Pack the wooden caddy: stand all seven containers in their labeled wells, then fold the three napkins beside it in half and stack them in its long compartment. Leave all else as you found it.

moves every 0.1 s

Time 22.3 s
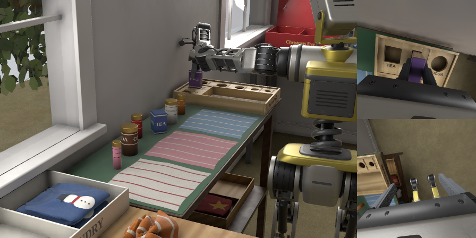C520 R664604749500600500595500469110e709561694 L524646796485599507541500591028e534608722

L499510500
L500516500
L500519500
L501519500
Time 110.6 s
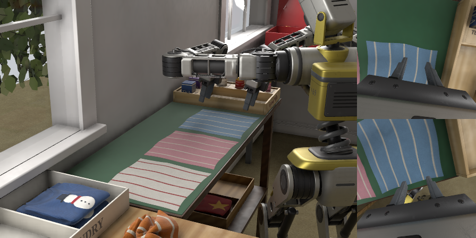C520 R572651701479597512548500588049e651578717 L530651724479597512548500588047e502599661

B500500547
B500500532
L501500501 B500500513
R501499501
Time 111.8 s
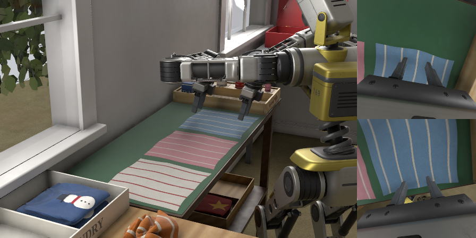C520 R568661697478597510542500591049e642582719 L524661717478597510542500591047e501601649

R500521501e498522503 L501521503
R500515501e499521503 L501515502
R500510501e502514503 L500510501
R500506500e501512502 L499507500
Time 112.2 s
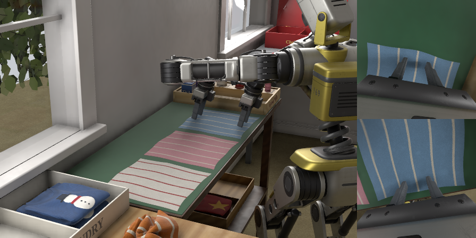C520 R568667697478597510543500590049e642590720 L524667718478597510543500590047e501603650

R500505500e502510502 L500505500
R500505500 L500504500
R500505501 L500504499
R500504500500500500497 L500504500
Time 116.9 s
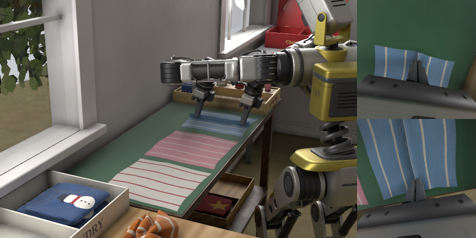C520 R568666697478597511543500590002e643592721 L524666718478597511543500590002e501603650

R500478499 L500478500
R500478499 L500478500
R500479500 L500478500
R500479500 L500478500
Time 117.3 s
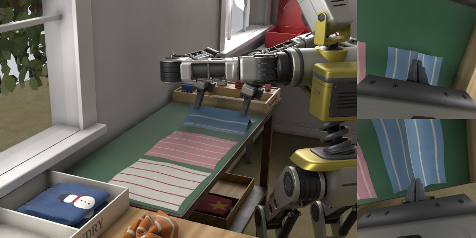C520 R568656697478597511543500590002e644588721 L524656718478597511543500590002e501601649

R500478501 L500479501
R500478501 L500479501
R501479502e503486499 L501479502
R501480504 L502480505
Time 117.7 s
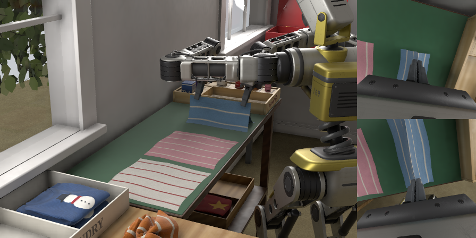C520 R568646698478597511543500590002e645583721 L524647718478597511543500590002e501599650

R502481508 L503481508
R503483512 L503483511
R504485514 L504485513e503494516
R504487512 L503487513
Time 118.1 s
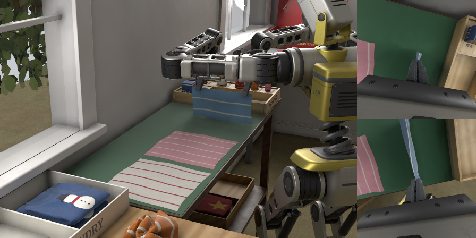C520 R569639702478597511543500590002e649579722 L526639723478597510543500590002e502598656

R504490511 L503489511
R502495506
R500498502 L500498502
hold
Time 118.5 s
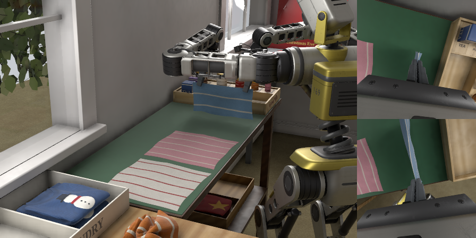C520 R570636705478597511543500590002e650578723 L527636725478597511543500590002e503597659

L500500500
hold
hold
hold
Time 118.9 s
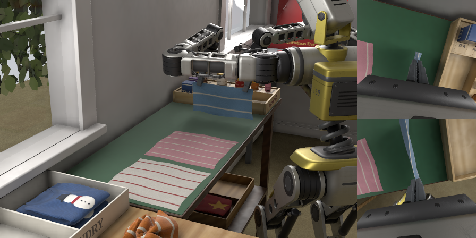C520 R570636705478597511543500590002e650578723 L527636725478597511543500590002e503597659

hold
hold
hold
hold
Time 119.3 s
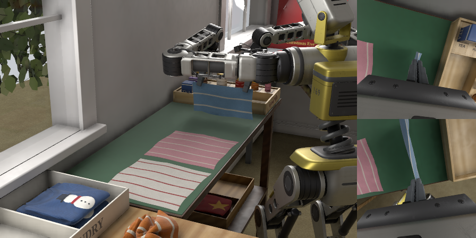C520 R570636705478597511543500590002e650578723 L527636725478597511543500590002e503597659

hold
R502497504 L502497504
R504493509 L503494509
R505490513501500499500 L505491513501500499500
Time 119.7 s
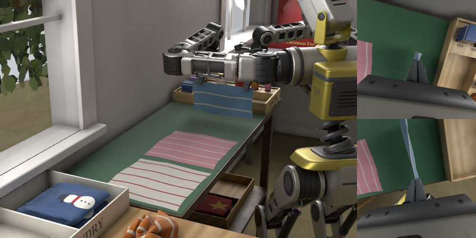C520 R571634707478597511543500590002e652577723 L527635727478597511543500590002e503596661

R506489515 L506489515
R507487518501500499500 L507486518502500499500
R508485522502500499500 L508484522
R510484526502500499500 L510485526502500499500
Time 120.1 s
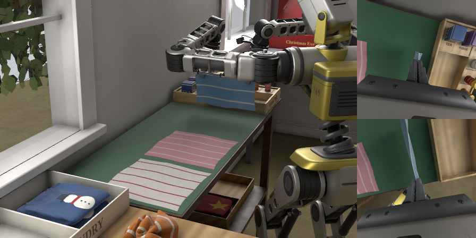C520 R574629715479597513543497590002e655575724 L530629735480597512543497590002e506595669

R511486530502501499500 L512486530503500499500
R513490533502501499500 L513489533e514492525
R514493534503500499500 L514493534503501499500
R515497535503500499500e515498504 L514497534503501499500
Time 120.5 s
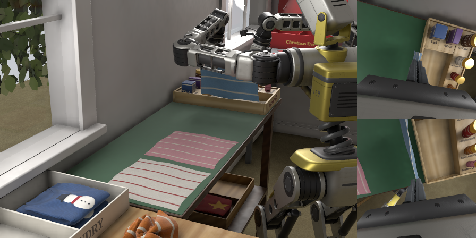C520 R580624729481597516543494590002e662575726 L536624749481597516543494590002e512592680

R515500535502501499500 L514500534503500499500
R514501534502501499500 L514502534
R514503533503500498500 L514503533502500499500
R514505531 L513505531503501499500
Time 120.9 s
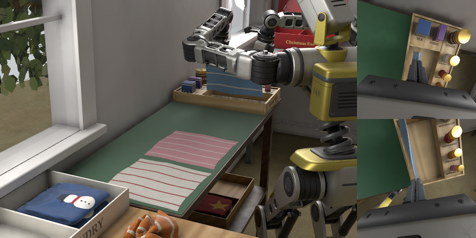C520 R586624744483597519543490590002e667576728 L542624764483597519543490590002e521592691

R513507529502501499500 L512507528503501499500
R512509526 L512508526
R510510523502500499500 L511509523502500500500
R510511521502500499500 L510511521503500500500
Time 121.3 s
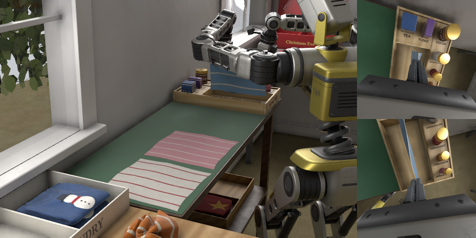C520 R591628755484596522544487589002e671579730 L548628775484596521544488589002e530592699

R509511519 L509512519
R509511518502501500500e505503502 L509511518501501499500
R509511518 L508510518502501499500
R507509516 L507510516
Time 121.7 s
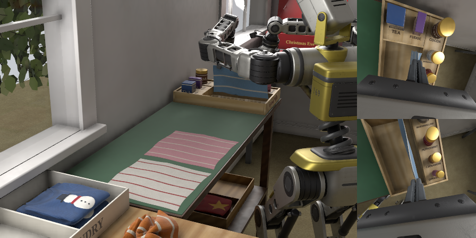C520 R595633764485596524545485588002e673581731 L552633783485596524544485588002e536594703

R506508513501500499500 L506509514
R505506510 L505506510501500500500
R504505507 L504504507
hold
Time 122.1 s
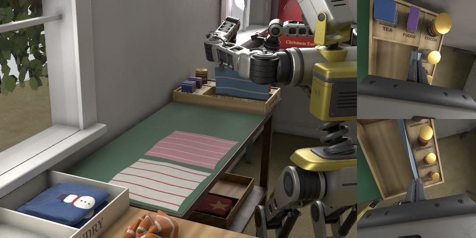C520 R598636768486596525544484588002e674583731 L554636788485596525544483588002e541595706

L500501501
hold
L500500500
hold
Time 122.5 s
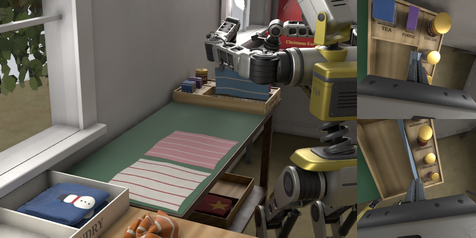C520 R598636768486596525544484588002e674583731 L554636788485596525544483588002e542595706

hold
hold
hold
R500500501
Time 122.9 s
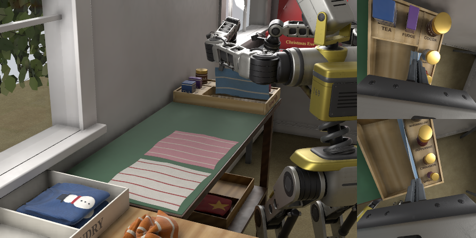C520 R598636768486596525544484588002e674583731 L554636788485596525544484588002e542595706

hold
hold
hold
hold
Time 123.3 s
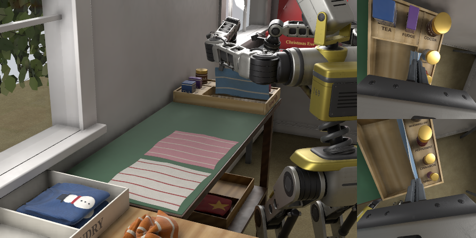C520 R598636769486596525544484588002e674583731 L554636788485596525544484588002e542595706

hold
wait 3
R499505498 L499505498
R498510496501501500500 L498510495500501499500
R497511493 L496512492
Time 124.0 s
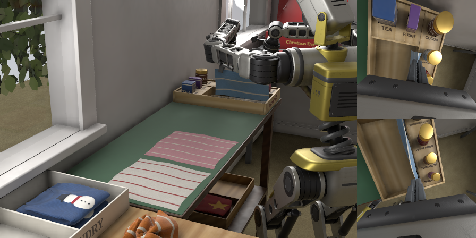C520 R597638768486596526545483588002e674584731 L554638787486596525545483588002e540597705

R495510489 L495510490
R494511488 L495511489e485503491
R494512487 L494512488
R494513487 L494512487
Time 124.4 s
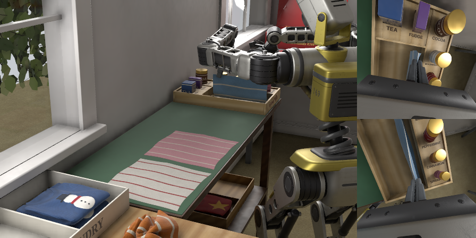C520 R595643763486596526545483588002e673586732 L551643783486596526545483588002e534599702

R494513487 L494513487500500500500
R494514488e495501499 L494514487
R494514487e496501499 L494514487
R494513487 L494514487
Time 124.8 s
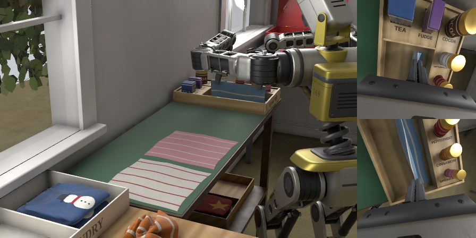C520 R592649757486596526545483588002e671587731 L549649777486596526545483588002e527602697

R494514487 L494514488
R494515488 L494514488
R494514488 L494515488
R494514488 L494515488
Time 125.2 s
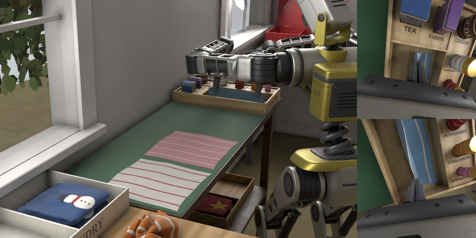C520 R590655752486596526545483588002e668590731 L546655772486596526545483588002e523605692

R494515488 L494515488
R495514489 L494514488
R495513489 L495513489
R496511492 L496511492
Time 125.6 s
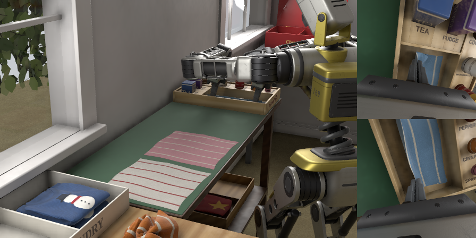C520 R587661747486596526545483588002e665594731 L543661766486596526545483588002e519608688

R497509495 L498508495
R499504498 L499505498
hold
L500500500
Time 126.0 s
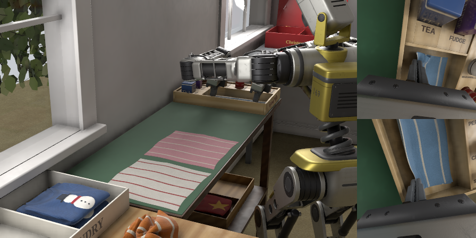C520 R586664745486596526545483588002e664595731 L543664765486596525545483588002e518609687

R500500500
R500500500500500500513 L500499500500500500513
hold
hold
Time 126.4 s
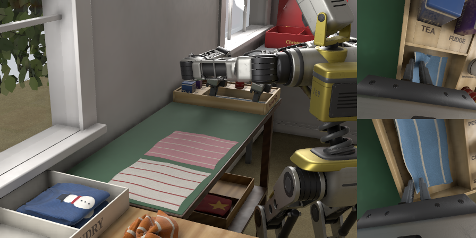C520 R586664745486596526545483588015e664595731 L543664765486596525545483588015e518609687

R500500499499499500500 L499500500500500501500
L499500499
R500499500499500501500 L500499499499500500500
L500499499499499500500
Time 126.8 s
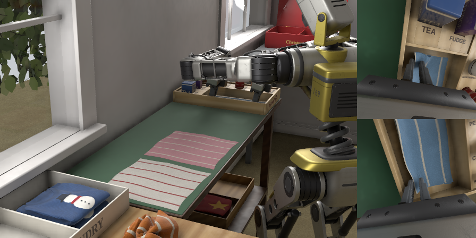C520 R586663745485596524545485588015e665595731 L543663765485596525545484588015e518609687

R500500499
L500500500499500501500
R500500500499499500500
R500499500
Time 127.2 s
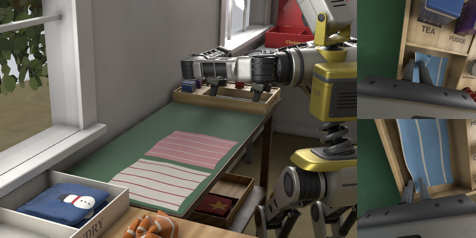C520 R586663745484596523544485589015e665595731 L543663765484596524545485588015e519609687

L499499499
hold
R499499499499500501500 L499499499499499500500
R499498498 L499499499
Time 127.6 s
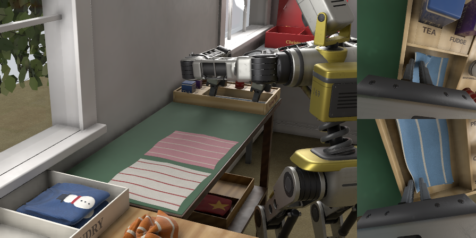C520 R586663745484596523544487589015e665595731 L542663764484596523544486589015e519609687

R499497498 L499497498
R499495497 L499494497
R498493496 L499492497
R498490497500500500503 L499490497500500501503
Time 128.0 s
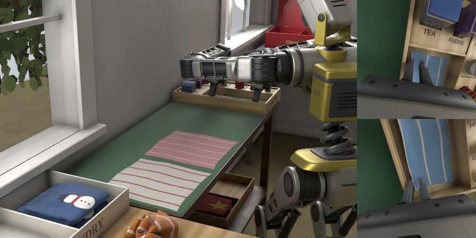C520 R586661743484596522544487589015e665594731 L542660763484596523544486589016e518608687

R499483499499499500500 L499484498498500501500
R500477499497499501503e504487500 L500477499497500501500e502488504
R501474500497499501500 L501473500497499501500e503484506
R502473500497499501504 L502473499497498502506
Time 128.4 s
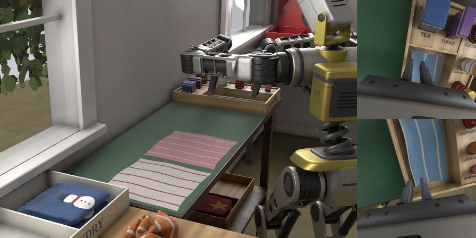C520 R586650743482597519543490590023e667589731 L542650763482597519543490590024e518603688

R509476500497497501500 L508476496497496502500
R517479500497494502506 L515479492497495501505
R524486500497492501500 L522486489498493501500
R530491501498491500505 L526491487498491501506
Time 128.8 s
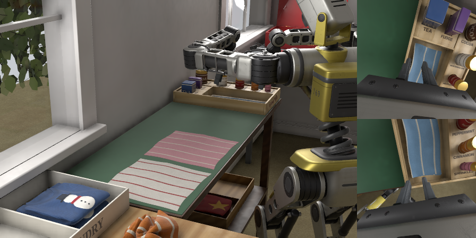C520 R594642743479597513534495594034e676587732 L549642759479597514535495594035e521599691

R532494501498491500500 L529495486498490500500
R532495501498491501506e536497500 L529495487498490500505
R532495501498490501500 L528495487498491500500e510490510
R532494501498490500505e519500499 L528494486498491500506e510481509
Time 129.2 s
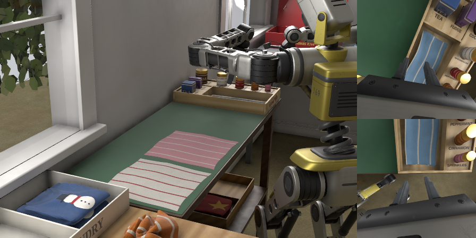C520 R608640743476597507520498598045e691586732 L562640753477597508521497598046e526597696

R532495501498491500500e531503496 L528494486498490500500e511478508
R531496501499491501503 L527495487498491500500e513480509
R525496501499493500500 L522496489499493500500e511486507
R517496501499495499500 L516497492499495500500e507490504
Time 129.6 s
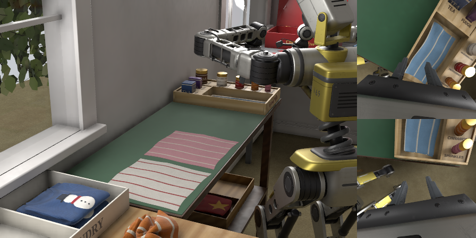C520 R621638744476597502508500600048e705587730 L573638747476597502508500600046e531588699

R509498500499497499500 L508499496499497500500e505494503
L502500499500499500503
L500500500
hold
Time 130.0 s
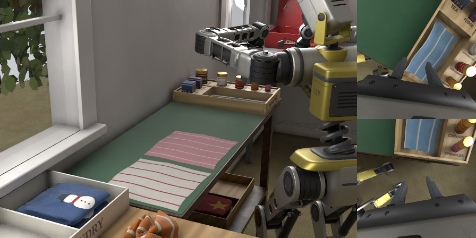C520 R621638744476597502507500600048e706587729 L574638747476597502507500600049e531588700

hold
hold
B500500502
B500500507
B500500516
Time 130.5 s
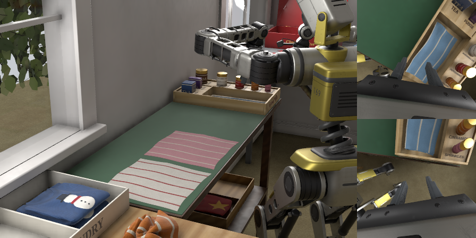C520 R620638744476597501505500600048e705587730 L572638746476597502506500600049e531588699

B500500525
R499500500 L499500500 B500500533
B500500540
B500500547
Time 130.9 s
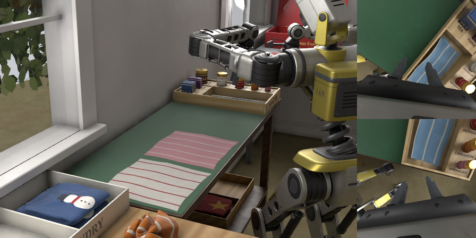C520 R608638742476597499495500600048e695587737 L560638739476597499495500600049e525588689

B500500554
B500500561
R499500499 L499500499 B500500566
B500500571
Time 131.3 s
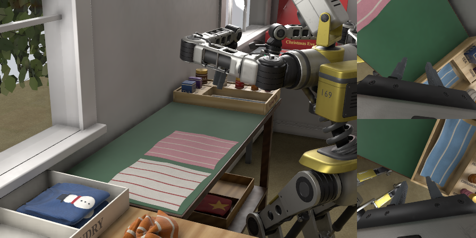C520 R589638735477597494476500597048e676587747 L542638723476597495476500597049e518588669

B500500575
B500500578
B500500579
B500500581
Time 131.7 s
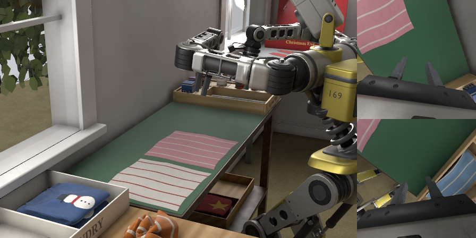C520 R566638722479597489453500588048e649587754 L524638700478597489454499589049e513588641

B500500582
L500500500500499500500 B500500582
B500500580
B500500578
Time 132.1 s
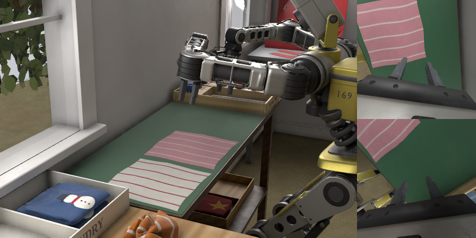C520 R547638703482597484433500574048e619587755 L512638671482597484433499574049e516588612

B500500575
B500500571
B500500567
B500500561
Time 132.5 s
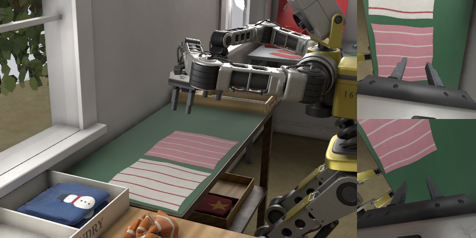C520 R535638684486597481419500558048e594587749 L507638645485597481419499558049e524588587

B500500555
R500500501 B500500549
L500500501 B500500542
B500500534
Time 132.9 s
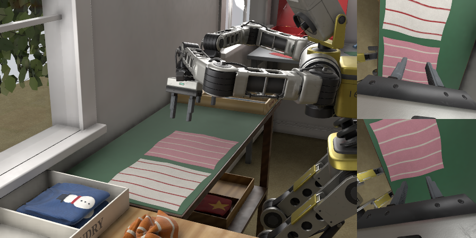C520 R529638670489597479411500546048e577587742 L507638627488597479411499546049e533588571

B500500526
B500500518
R500500501 L500500501500501500500 B500500509
hold
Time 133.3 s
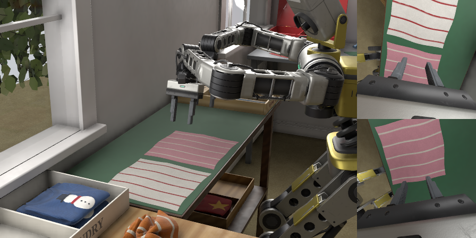C520 R528638665490597478409500542048e571587739 L508638622489597478409499542049e537588566

hold
hold
hold
R500509500 L500509500
R500519499 L500519500
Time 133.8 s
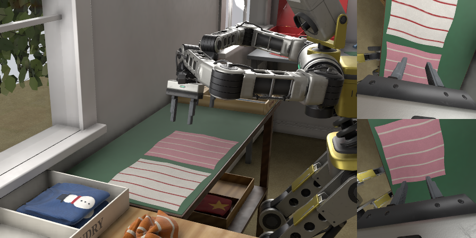C520 R528639666490597478409500542048e571588739 L508639622489597478410499543049e537588566

R501527499 L500527499
R501531499 L500531498
R501534499500501500500 L500533498
R501534498 L500534499500501500500
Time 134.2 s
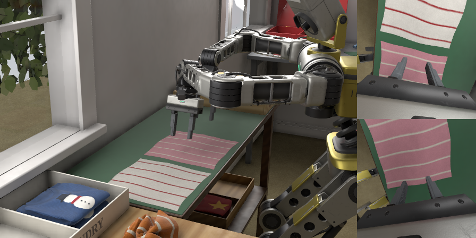C520 R528652665490597478410500543048e571594739 L508652622489597478410500543049e537595565

R501532499e499513499 L500533499e500510500
R501529499e499511499 L500530499e500511502
R501523499 L500522500
R500515500 L500515500
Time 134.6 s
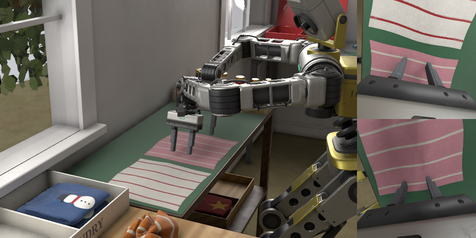C520 R529665665490597478410500543048e570600738 L508665621489597478410500543049e537600566

R500509500 L500509500
R500506500 L500507500
R500506500 L500506500
R500505500 L500505500
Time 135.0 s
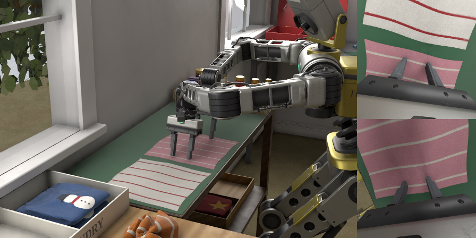C520 R529668665490597478410500543048e570602738 L508668621489597478410500543049e537602566

R500504500 L500504500500500499497
L500504500500500499496
hold
L500504500500500500503
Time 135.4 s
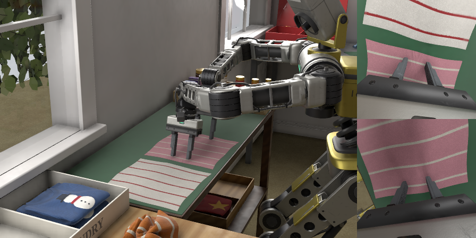C520 R529668665489597478410500543048e570602738 L508668621490597478410500543045e537602566

hold
hold
R500504500500500500493 L501504500500500500493
hold
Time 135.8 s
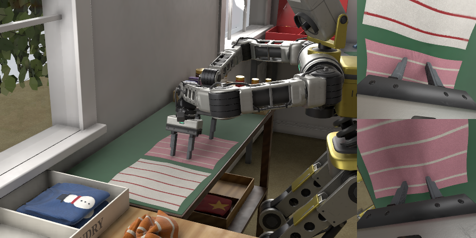C520 R529668664489597478410500543041e570602738 L508668621489597478410500543042e537602566

hold
hold
R500504500500500500494 L500504500500500500494
hold
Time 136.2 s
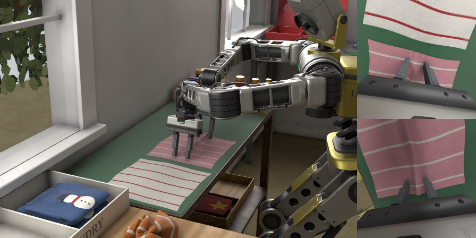C520 R529668664489597478410500543036e570602738 L508668621489597478410500543036e537602566

R500504501500500500493 L500504499500500500494
hold
R500504501500501500494 L500504500500500500493
hold
